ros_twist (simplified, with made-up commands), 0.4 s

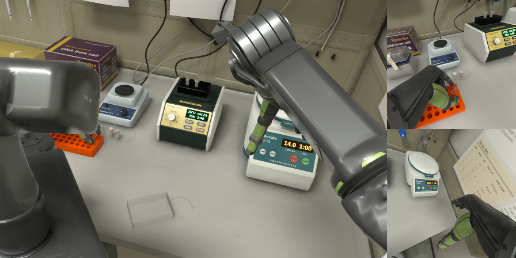R 425 2 338, 0 0 -100, 100 0 0, 96, tips 15 -12 123, 21 106 124, 4 106 125, -13 107 122, -28 104 102. L 230 498 44, 36 -35 -86, -69 -72 0, 17, tips 15 -24 125, 15 -69 126, 6 -43 75, -10 -40 66, -21 -39 60. Camera 50 -281 685, 45 65 -61, 86 -51 9

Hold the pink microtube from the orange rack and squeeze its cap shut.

right_twist: {linear: {x: -0.001, y: -0.001, z: 0.000}, angular: {x: 0.00, y: 0.00, z: 0.00}}
right_gripper: {position: 0.096}
right_thumb: {thumb_x: 0.000, thumb_y: 0.000, thumb_z: 0.000}
right_index: {index_x: 0.000, index_y: 0.000, index_z: 0.000}
right_middle: {middle_x: 0.000, middle_y: 0.000, middle_z: 0.000}
right_ring: {ring_x: 0.000, ring_y: 0.000, ring_z: 0.000}
right_little: {little_x: 0.000, little_y: 0.000, little_z: 0.000}
left_twist: {linear: {x: -0.001, y: -0.001, z: -0.010}, angular: {x: 0.00, y: 0.00, z: 0.00}}
left_gripper: {position: 0.017}
left_thumb: {thumb_x: 0.000, thumb_y: 0.000, thumb_z: 0.000}
left_index: {index_x: 0.000, index_y: 0.000, index_z: 0.000}
left_middle: {middle_x: 0.000, middle_y: 0.000, middle_z: 0.000}
left_ring: {ring_x: 0.000, ring_y: 0.000, ring_z: 0.000}
left_little: {little_x: 0.000, little_y: 0.000, little_z: 0.000}
